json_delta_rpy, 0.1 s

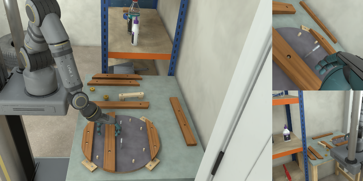R 357 -187 47, 1 -1 -100, 100 5 1, 56, tips 12 5 105, 18 74 105, 3 74 106. Base. Camera 379 -878 759, 9 81 -58, 100 -6 7

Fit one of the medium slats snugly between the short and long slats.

{"arm": {"position": {"x": -1.3, "y": 21.2, "z": 2.4}, "rotation": {"roll": -0.2, "pitch": 0.4, "yaw": 5.2}}}
